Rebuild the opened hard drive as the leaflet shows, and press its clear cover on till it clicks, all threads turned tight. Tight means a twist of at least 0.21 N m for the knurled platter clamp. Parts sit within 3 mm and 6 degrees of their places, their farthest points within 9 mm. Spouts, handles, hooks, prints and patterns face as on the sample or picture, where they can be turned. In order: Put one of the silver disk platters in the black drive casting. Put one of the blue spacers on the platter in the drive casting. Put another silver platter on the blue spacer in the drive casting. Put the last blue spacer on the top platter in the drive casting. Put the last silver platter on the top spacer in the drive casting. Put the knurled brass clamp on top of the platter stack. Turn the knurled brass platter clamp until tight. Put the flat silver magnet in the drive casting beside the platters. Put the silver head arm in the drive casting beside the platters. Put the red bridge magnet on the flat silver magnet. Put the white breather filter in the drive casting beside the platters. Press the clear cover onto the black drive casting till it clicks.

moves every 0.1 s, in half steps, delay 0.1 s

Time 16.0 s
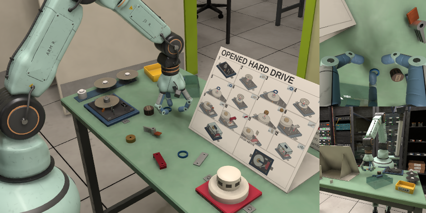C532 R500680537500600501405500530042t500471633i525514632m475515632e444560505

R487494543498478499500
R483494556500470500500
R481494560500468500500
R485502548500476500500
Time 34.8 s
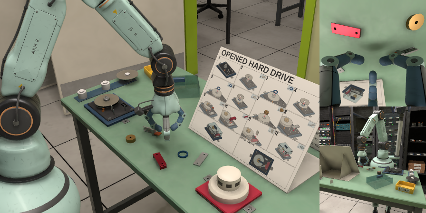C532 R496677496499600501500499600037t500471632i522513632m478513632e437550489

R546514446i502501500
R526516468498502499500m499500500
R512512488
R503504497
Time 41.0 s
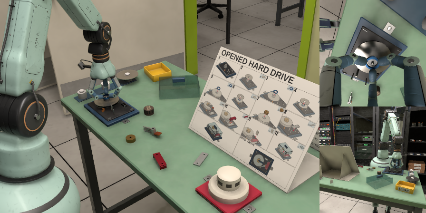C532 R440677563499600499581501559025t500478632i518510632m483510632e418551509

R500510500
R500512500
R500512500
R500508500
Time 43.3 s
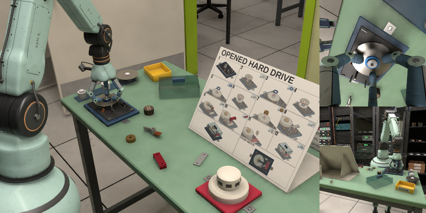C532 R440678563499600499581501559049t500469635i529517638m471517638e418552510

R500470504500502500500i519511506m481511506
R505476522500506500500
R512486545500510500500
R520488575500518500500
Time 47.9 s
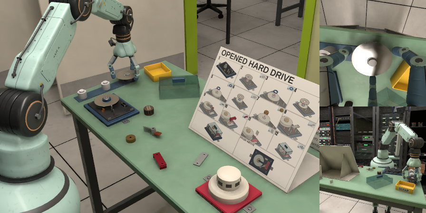C532 R456680616500600500598500522097t500442647i549528647m452528647e428583541

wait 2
Rt500506500i496498500m504497500
R500498500
Ri496498500m504497500
Rt500503500i496498500m505498500
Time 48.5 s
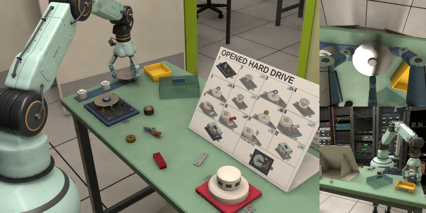C532 R456680616500600500598500522090t500447647i546527647m454526647e428583541

Ri496497500m504498500
Rt500499500i500499500m501500500
Rt500503500i496497500m504497500
Ri496498500
Rt500504500i495498500
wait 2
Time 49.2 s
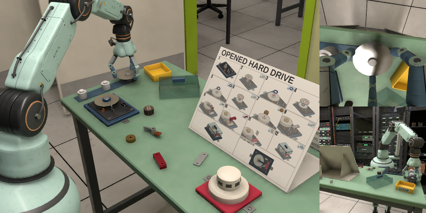C532 R456680616500600500598500522086t500449647i545526647m456525647e428583541

Rm504498500
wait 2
R501492498
R499484497
R499476497
R500472500
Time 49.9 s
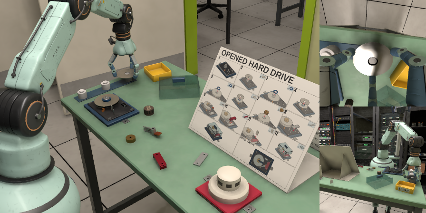C532 R456677615500600500598500522086t500449647i545526647m456525647e427582541

R500480500
hold
R500500500
hold
R500500496500498500500
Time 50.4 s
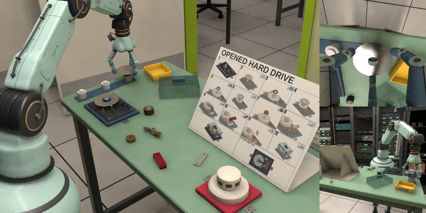C532 R456674615500600500598500522086t500449647i545526647m456525647e427580540

R493496477500486500500
R487492452500472500500
R478486424500458500500
R472484403500446500500
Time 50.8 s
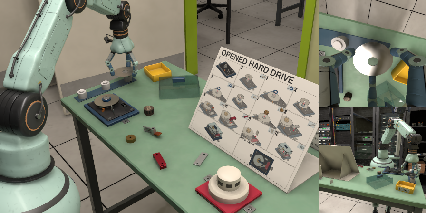C532 R454673608500600500594500535086t500449647i545526647m456525647e426575536

R468484393498440499500
R468490393497440501500
R468494393497440501500
R468498393497440501500
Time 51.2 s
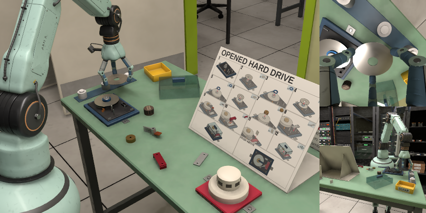C532 R447671586500600500569500572086t500449647i545526647m456525647e421560522

R469504395497446501500
R472512403497452501500
R483520437499472502500
R491526472499490502500
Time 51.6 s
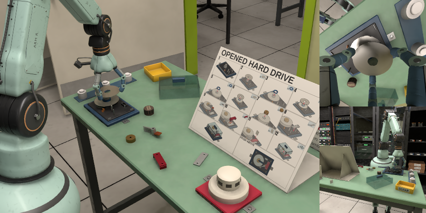C532 R441672564500600500538500593086t500449647i545526647m456525647e417550508

R497518492
hold
R500502500
hold
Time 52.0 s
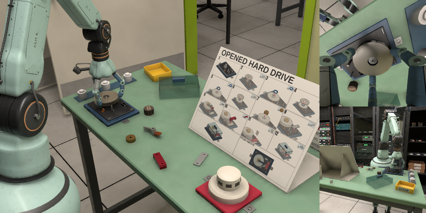C532 R440675562500600500536501593086t500449647i545526647m456525647e417550508

R502500501498502499500
R500502500498512499500
R500504500500526500500
R500504500500546500500
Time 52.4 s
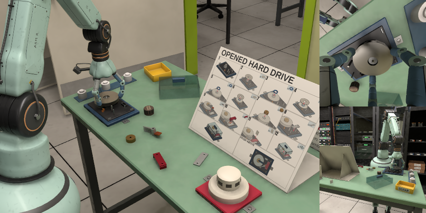C532 R440676562500600499542501591086t500449647i545526647m456525647e417550508

R500504500500564500500
R500502500501574498500
R500502500501574498500
R500504500500574500500i496497500
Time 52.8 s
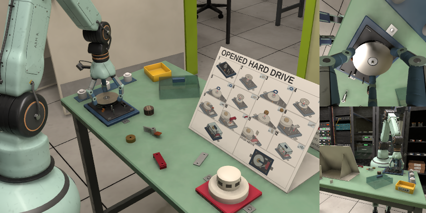C532 R440677563500600499579500562086t500449647i545526647m456525647e417550509

R500506500500570500500
R500504500500544500500
hold
R501500498500502500500
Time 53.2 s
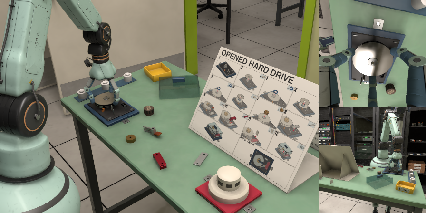C532 R440677563500600500597500526086t500449647i545525647m456525647e418551509

hold
R500500500t500503500i497498500m503498500
Rt500501500i499499500m501499500
Rt500499500i501501500m499501500
Rt500497500i503502500m497502500
Rt500495500i504503500m495503500
Rt500494500i505503500m494504500
hold
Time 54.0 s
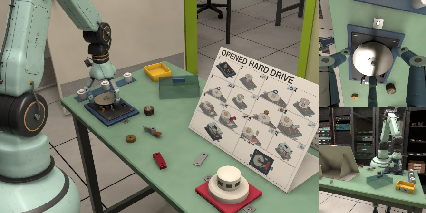C532 R440677562500600500597500526094t500445647i548527647m453527647e418551509

hold
R500498500
R500488500
R500476500
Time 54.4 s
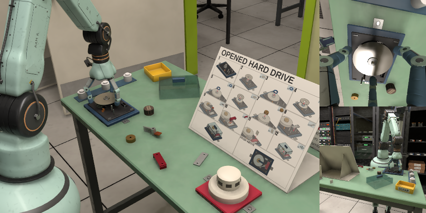C532 R440677562500600499597500526101t500442647i551529647m449529647e418551509

R500468500
R500468500
R499480502
hold
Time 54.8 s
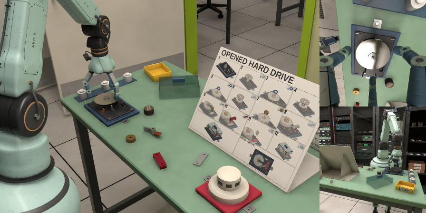C532 R440671562500600500597500526101t500442647i551529647m449529647e416548505

hold
hold
R509502480502496501500t500508500i495498500m505497500
R518504460502492501500t500514500i490495500m510494500
R529508436500488500500i490495500m510494500
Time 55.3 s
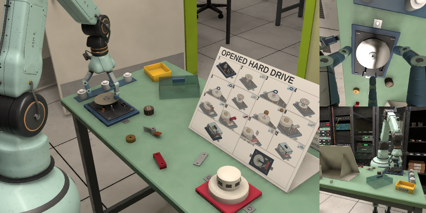C532 R441671561500600500596500527099t500443647i550529647m450529647e416548504

R537510420499484497500i490494499m510494498
R540510413501482498500t500507495i490494493m510494492
R541512411500482500500t500510491i490494490m510494490
R541512411498482499500t500511487i489494487m511494488
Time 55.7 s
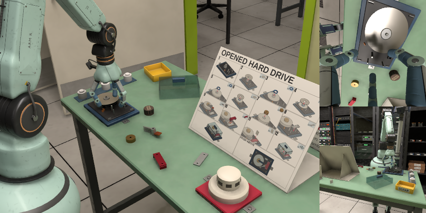C532 R448673545500600501593500538070t500456646i537522645m463521644e416545497

R542512409498482499500t500509490i496498494m504498494
R542512409498482499500t500501497i497498495m503498496
R541512411498482499500i498499498m502499498
R539512415499484497500t500498501
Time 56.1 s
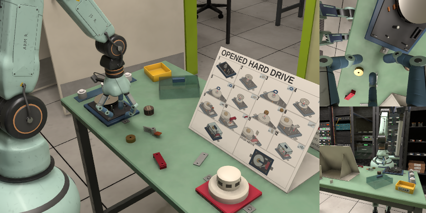C532 R457675526499600501587500550049t500468634i528517634m472516634e417544491

R536512422499488497500t500501498
R525514445498492499500t500503498
R513516471t500503499i496497498m504498498
R506512487t500502499i500499500m500500501
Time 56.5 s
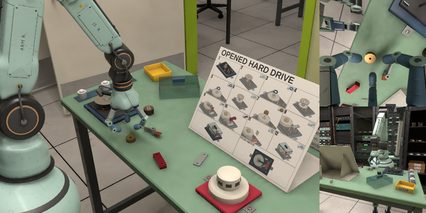C532 R464678510500600501582500558046t500467634i526516633m474515632e419544489

R502504496t500502499i497498499m503498499
Ri502501501m498501501
Ri501501501
R500502500
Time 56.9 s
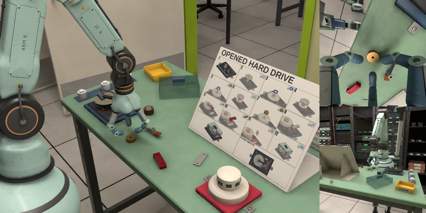C532 R465679508500600500581500558041t500470633i524514632m476514632e421544490

R502514501500502500500
R502530501
R500538500498502499500
R500538500
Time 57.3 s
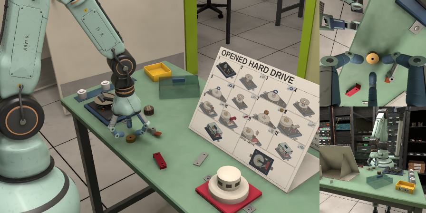C532 R465683508500600500582500557044t500470632i526515633m474515632e424545491

R500528500
R498516499
R498508499
hold
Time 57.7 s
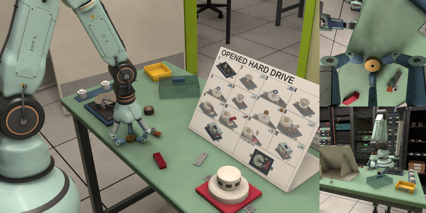C532 R465689508500600500582500557044t500470632i526515633m474515632e429548494

R500500500
hold
Rt500506500i496497500m504498500
hold
Ri496497500m504498500
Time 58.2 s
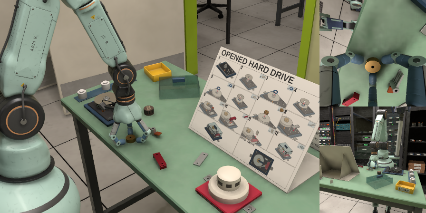C532 R465689508500600500582500557039t500473633i524514633m475514633e429548495

Rt500503500i495498500m504498500
Rt500503500i495498500m504497500
Ri495498500m504497500
Rt500503500i498499500m504497500
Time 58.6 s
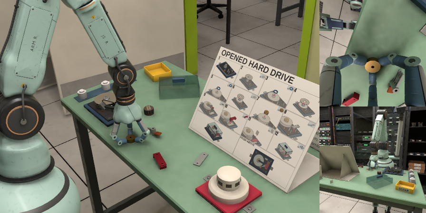C532 R465689508500600500582500557029t500477633i519511633m480512633e429548495

Rt500500499i497498498m503499498
Rt500503497i493496495m507497495
Rt500506495i489494492m510495492
Rt500507496m510495494
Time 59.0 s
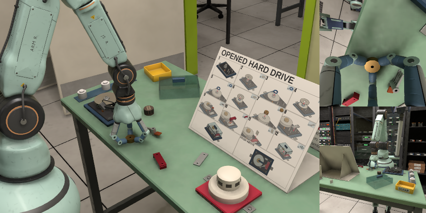C532 R465689508500600500582500557027t500478632i518510632m481511632e429548495

R500492500i490494494m509495495
R500484500
R500476500
R502472501
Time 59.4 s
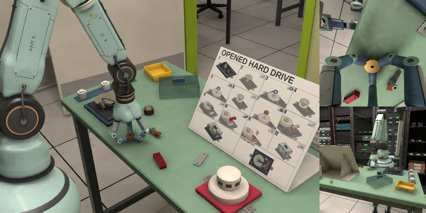C532 R465687508500600500582500557026t500478632i518510632m482510631e428548494

R500482500
hold
R500500500
hold
R499498502500496500500
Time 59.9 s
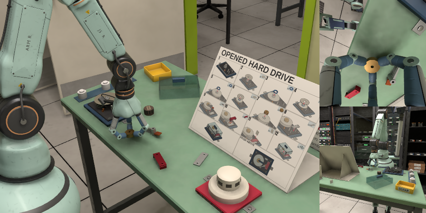C532 R465684508500600500582500557026t500478632i518510632m482510631e425546492

R493492516500474500500
R486486531500448500500
R483482538498432499500
R482480540498428499500
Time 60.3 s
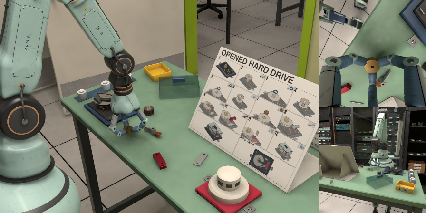C532 R463682512501600499565500576026t500478632i518510632m482510631e423545492

R482480540498428499500
R482482540498428499500
R481482542498426499500
R481484542497426501500i491494494m508495496
